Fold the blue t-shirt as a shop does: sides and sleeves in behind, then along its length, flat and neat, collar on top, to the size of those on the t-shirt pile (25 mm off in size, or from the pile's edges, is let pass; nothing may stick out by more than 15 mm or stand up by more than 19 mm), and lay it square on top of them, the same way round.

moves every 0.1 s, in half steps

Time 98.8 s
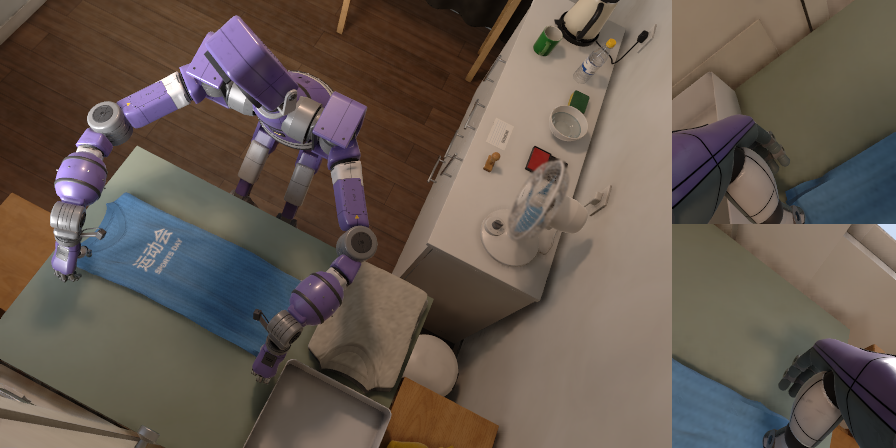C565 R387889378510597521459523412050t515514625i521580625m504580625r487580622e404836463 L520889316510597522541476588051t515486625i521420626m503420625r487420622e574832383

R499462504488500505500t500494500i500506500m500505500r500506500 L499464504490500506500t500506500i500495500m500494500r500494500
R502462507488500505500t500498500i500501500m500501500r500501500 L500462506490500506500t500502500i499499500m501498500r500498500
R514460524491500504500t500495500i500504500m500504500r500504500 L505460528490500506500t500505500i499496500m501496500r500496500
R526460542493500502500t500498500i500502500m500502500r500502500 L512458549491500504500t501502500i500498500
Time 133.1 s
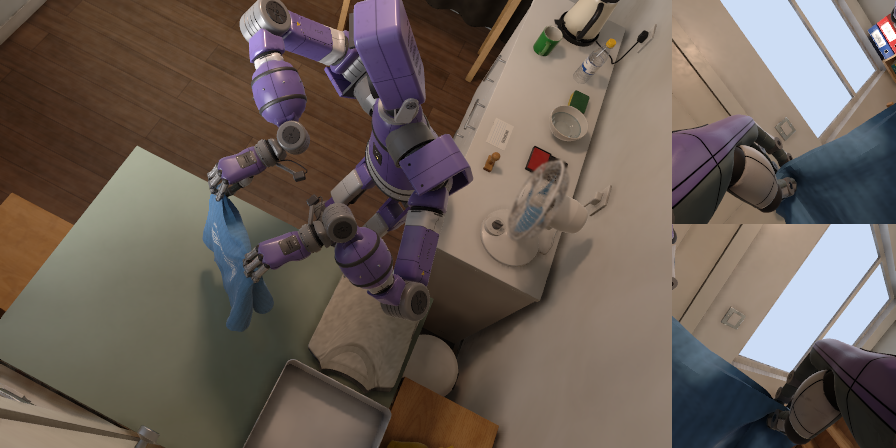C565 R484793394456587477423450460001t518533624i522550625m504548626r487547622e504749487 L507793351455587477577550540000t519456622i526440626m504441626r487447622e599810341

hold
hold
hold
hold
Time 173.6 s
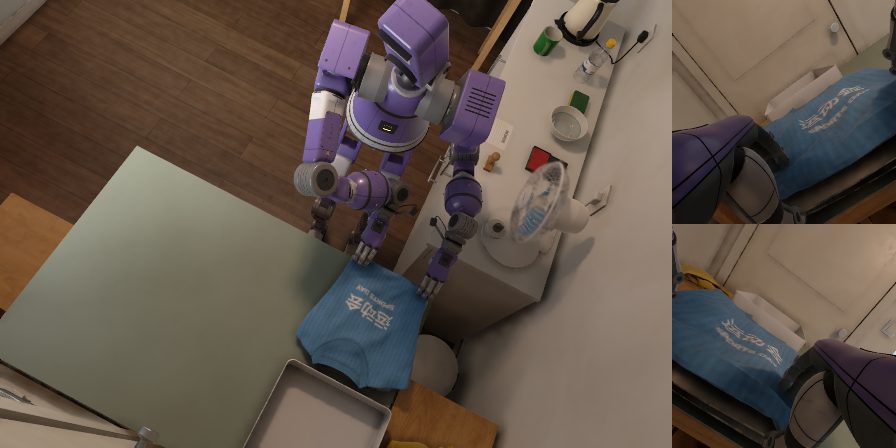C565 R593887397484593466461462416050t515514624i521580625m504579625r488579622e544820424 L638887376483592466539538584050t515486625i521420625m504421625r487420622e671862483

R503484505505500497500e489500501 L501486502505500497500
R501470502505500497500 L501472504505500497500
R501466502505500497500 L501464502507500498500
R501464502507500498500 L503464505507500498500
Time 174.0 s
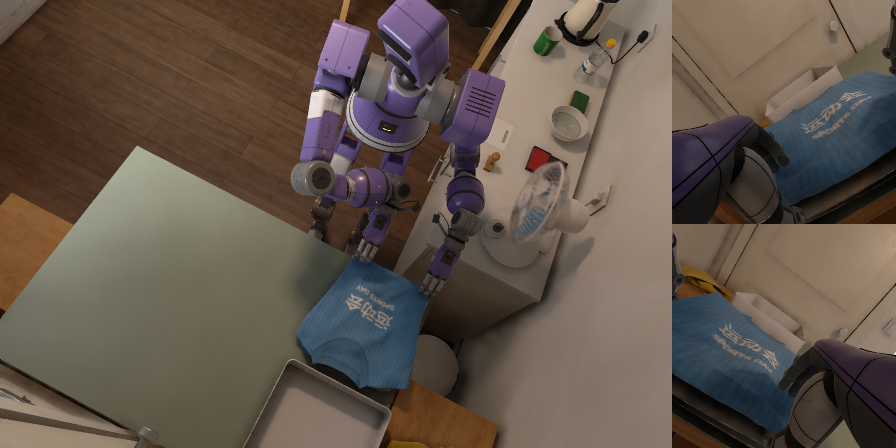C565 R594881398486594469460466415050t515514624i521580625m504579625r488579622e542818424 L638881376485594469540534585050t515486625i521421625m504421625r487420622e672862481

R503464505507500498500e492470490 L501464502507500496500
R501464502507500498500e497460487 L501464502507500496500
R501466502507500496500e497462489 L501464502507500498500
R501468502507500496500e496462491 L501466504505500497500
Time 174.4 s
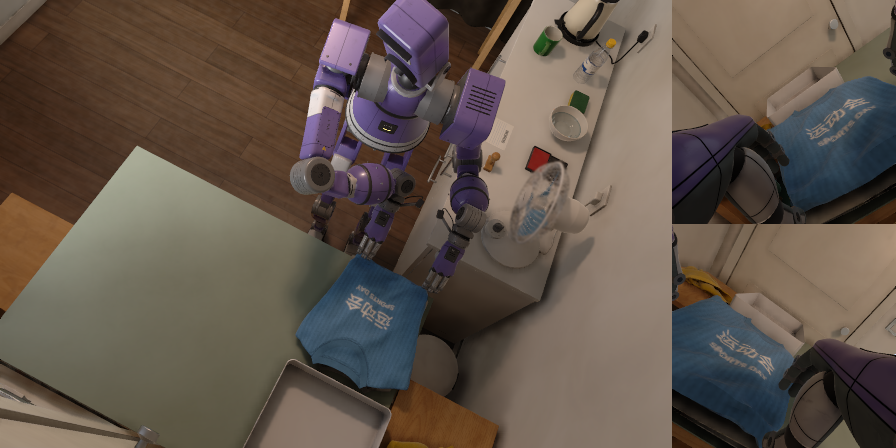C565 R594873399488596474459471413050t515514624i521580625m504579625r488579622e541811421 L639874377488596474541529587050t515486625i521421625m504421625r487420622e673862477

R501478502e500474494 L501480502
hold
L500500500502500501500
hold
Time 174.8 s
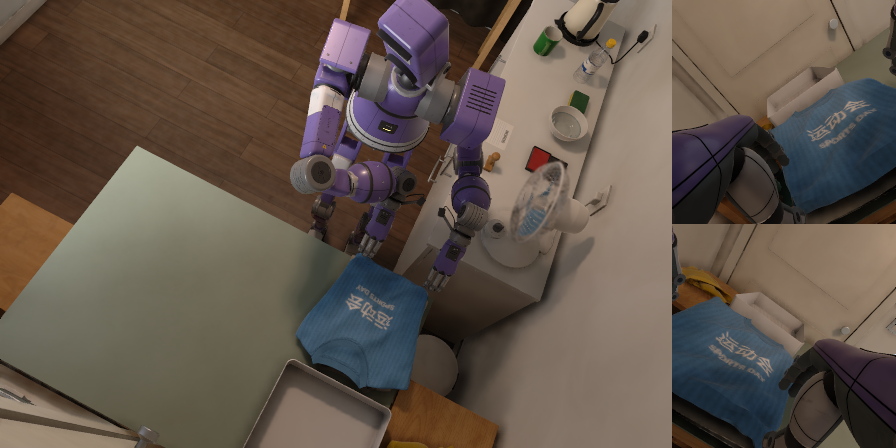C565 R594872399489596475459473413050t515514624i521580625m504579625r488579622e541808421 L639872378488596475541528587050t515486625i521421625m504421625r487420622e674862475

hold
R488494491502498501500t500499500i500501500m500501500r500501500e491476496 L497494489502500499500t500501500i500499500m500499500r500499500
R476486481504496499500t500498500i500502500m500503500r500503500e479452494 L491486477505502497500t500502500i500498500m500498500r500497500
R468480473507494498500e461446498 L488480466505504495500
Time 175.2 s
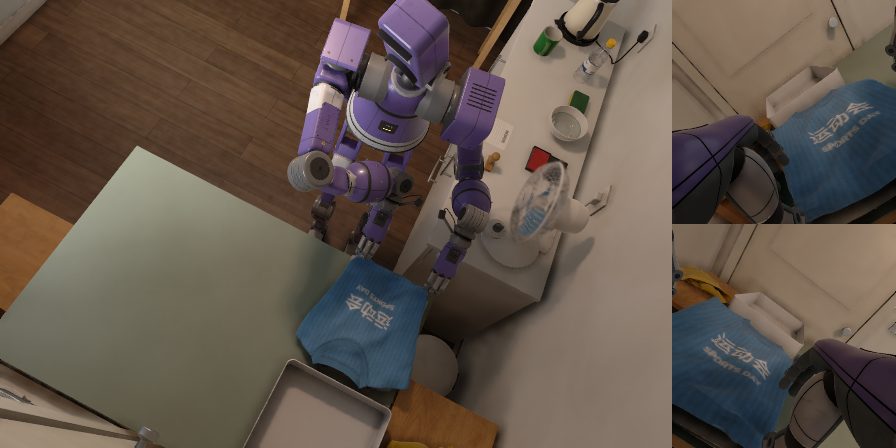C565 R591870396489597477461474412053t515513624i521581625m504581625r488581622e538803420 L638870375489597477542525587053t515487625i521419625m504419625r487419622e674863470

R464478472509492498500t500498500i500502500r500503500 L485478463507504496500t500503500i500498500m500497500r500497500
R457474466509492498500t500498500i500502500m500502500r500502500 L484474459507504496500i500498500
R454470463511490499500t500498500i500502500m500502500r500502500 L483470454507504496500t500503500i500497500m500498500r500498500
R450468460511490497500t500497500i500503500m500503500r500503500 L482468450510504494500t500503500i500497500m500497500r500497500
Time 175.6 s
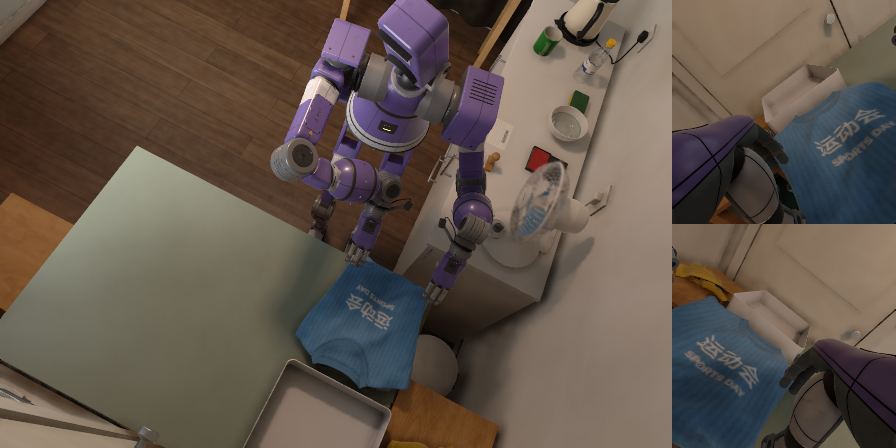C565 R583864389492598483467481408057t515511624i521583625m504583625r488584622e527793422 L635864366492598483545519587058t515490625i521417625m504417625r487416622e674861455

R449468458511490497500r500502500 L481468447510504494500e482480409
R446466455511488497500t500496500i500504500m500504500r500504500 L479466445510504494500t500503500i500497500m500496500r500497500
R444464454511488497500t500498500i500502500m500502500r500502500 L477464444510504494500
R442462452513488497500t500496500i500504500m500504500r500504500 L478460441510504492500t500504500i500496500m500496500r500496500
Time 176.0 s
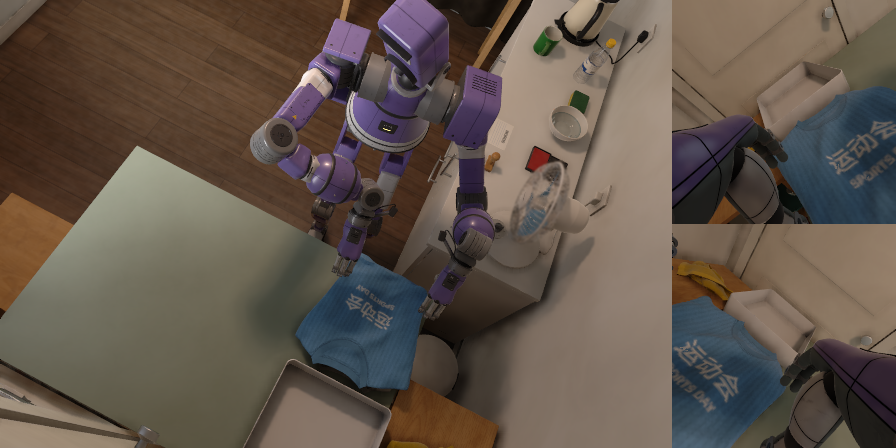C565 R571857380495599491474490404064t515507624i521586626m504587625r488587622e514784428 L630857354496599491549510587064t515493625i521414625m504413625r487413622e670856435

R442464452513488497500i500502500m500502500r500502500 L478462441510504492500m500498500r500497500
R440462451513488497500t500495500i500505500m500505500r500504500 L479462439510504494500t500505500i500496500m500496500r500496500
R440462451511488497500t500498500i500502500m500502500r500502500 L479462439512506495500t500503500
R442462452511488497500t500495500i500504500m500505500r500505500 L476462440512506495500t500504500i500496500m500496501r500496500
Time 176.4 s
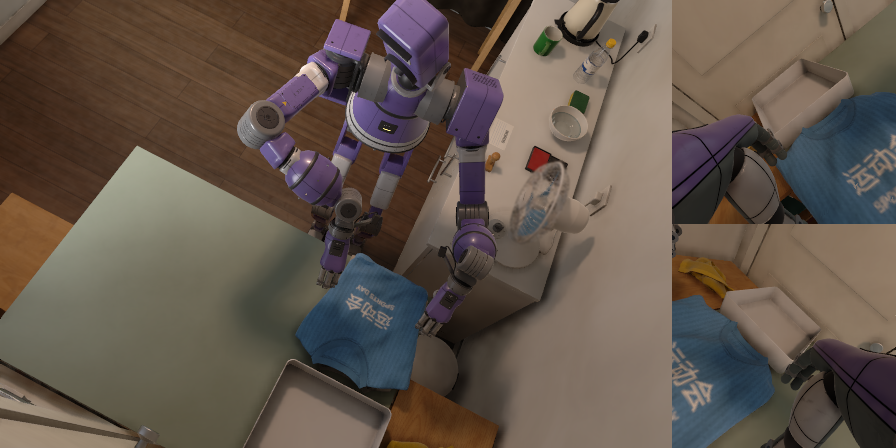C565 R559849370498600500482500402072t515503624i521591626m504591625r488591622e505778435 L626849342501600500552500585073t515497625i521409626m504409625r487409622e665846418

R442464452511488497500t500497500m500502500r500503500 L478464443510504494500t500503500
R444466454513488497500t500495500i500504500m500504500r500505500 L479466445508504494500t500504500i500496500m500496500r500496500
R446466455511488497500t500498500r500502500 L479466445508504494500t500503500i500497500
R451468458511490499500t500496500i500504500m500504500r500504500 L481468447508504494500t500503500i500496500m500496500r500496500
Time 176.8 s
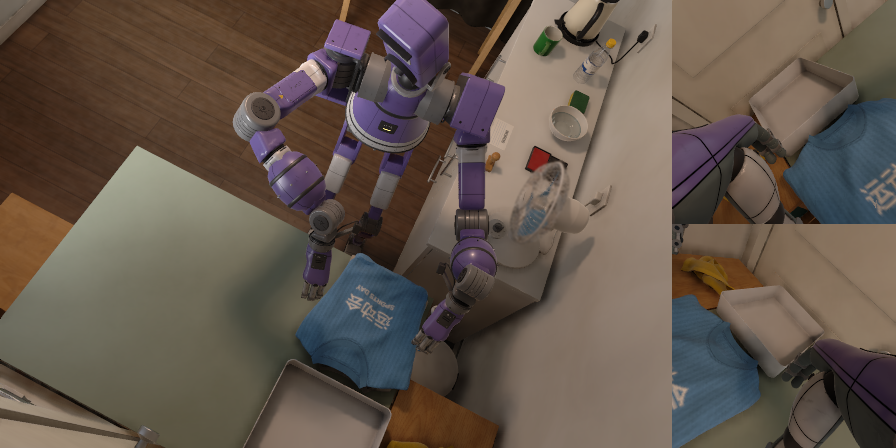C565 R548842361500600509491509401081t515499624i521595626m504595625r487595622e502775438 L622842330505600507555491583082t515501625i521405626m504405625r487405622e658833405

R454470463511490499500 L482470452507504496500t500503500i500497500m500497500
R457472466509490498500t500497500i500503500m500503500r500503500 L482472456507504496500t500503500i500497500m500497500r500497500
R461476467507490498500t500498500i500502500m500503500r500502500 L485474461507504496500t500503500i500498500m500498500r500497500
R466482473506492500500t500498500i500502500r500502500 L488478466505502495500m500498500
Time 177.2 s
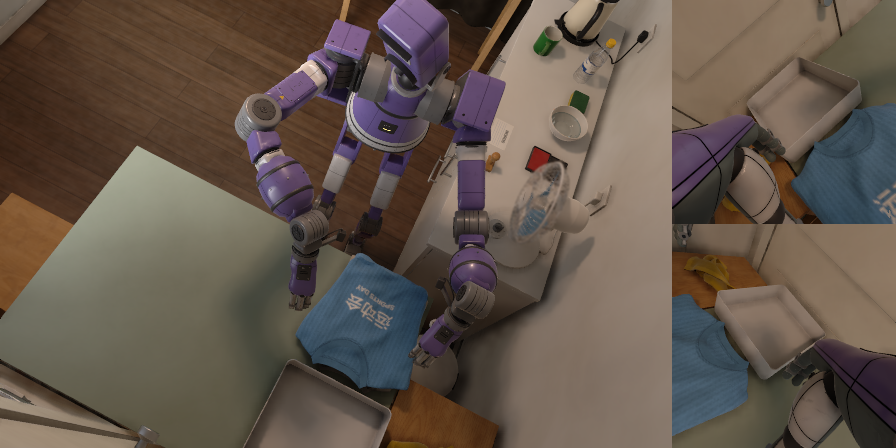C565 R540837355501599515497515401087t514496624i521598626m504598625r487598622e503775437 L619837323508599512556485581088t515505625i521401626m504402625r487401622e651819396

R473484478506494500500 L491482473503502497500
R485490488 L494490484
L498496493500500500500
hold
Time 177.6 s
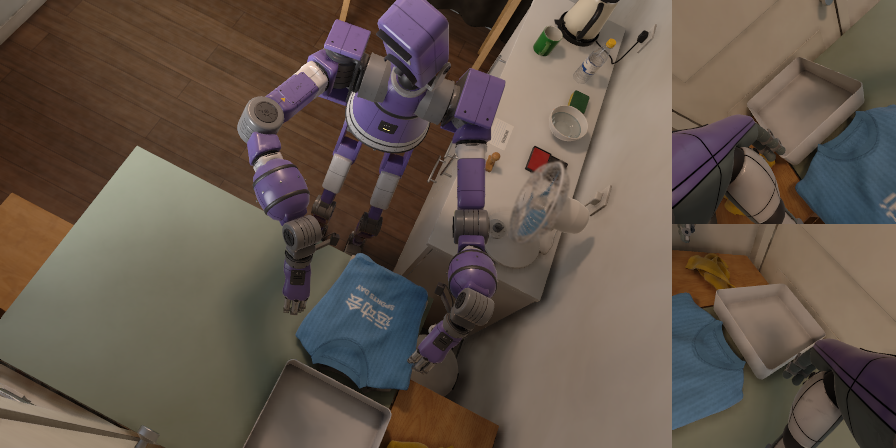C565 R536834352501598518500518402090t514494624i521599626m504599625r487600622e505776436 L618834319510598514557483580090t515506625i521401626m504401625r487400622e648813394

hold
R511508507498502501500t501501500r500499499 L503508511t500499500i500501500m500501500r500501500
R523518514498506501500t501506501i500497500m500498500r500498499 L507518520498498501500t501495501i500503501r500503500
R531524523498508501500t500502500i500498500r500499500 L511526530497496503500t500499500i500502500m500502500r500501500
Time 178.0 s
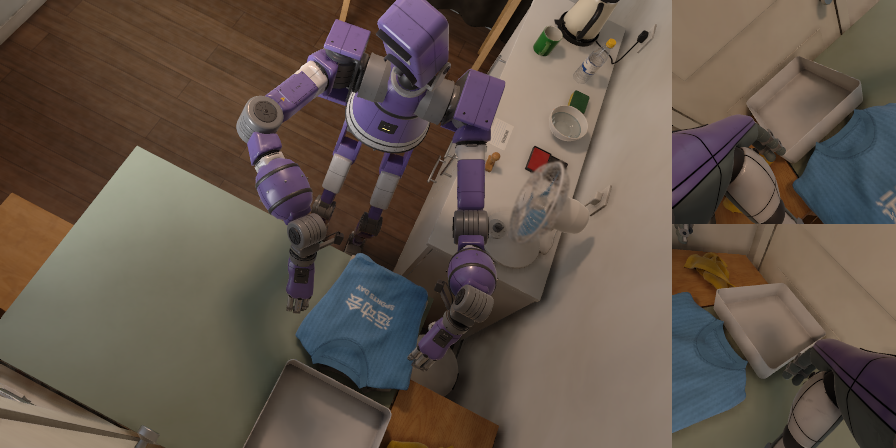C565 R539837354500599516497516401086t515497625i521598626m504598625r487598621e505776436 L618836321509599513556484581087t515503625i521403626m504401625r487402622e649817395

R537528526496510501500t500506501i500497501r500497500 L512530534497496503500t500494501i500503500r500504500
R540532529496510501500t500517501i499491501m500495500 L513534536498496501500t500484502i499509501m500505500
R546536530496510501500t500503500i500496500r500495500 L514536541498496501500t500498500i500502500r500504500
R549538533496510501500i500499499r500497500e510496492 L516538543495496503500t500502499i500501500m500504500r500503500
